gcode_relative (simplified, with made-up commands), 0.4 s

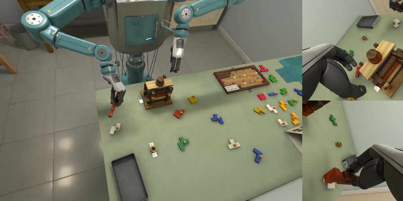R 560 -230 140, 37 -27 -89, 84 50 20, 0, tips -3 43 121, 23 49 125, 9 60 130. L 466 78 230, 0 0 -100, -97 24 0, 49, tips 15 -15 124, 24 -79 125, 6 -79 126. Base. Camera 942 -230 761, -48 23 -85, 28 95 10

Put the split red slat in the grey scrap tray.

T2 G91 G1 X0.0 Y0.0 Z0.0 A0.0 B0.0 C0.0 S49.7
M100 (base) 6.3 -23.6 4.6
